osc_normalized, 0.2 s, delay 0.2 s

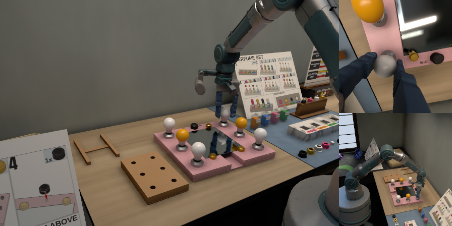R 648 -58 77, -1 0 -100, 43 90 0, 41. Base. Camera -196 572 514, 83 -40 -39, -42 -91 4

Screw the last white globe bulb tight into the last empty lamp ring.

[0.017, -0.059, -0.002, -0.002, 0.008, -0.702, 0.31, 0.000, 0.000, 0.000]
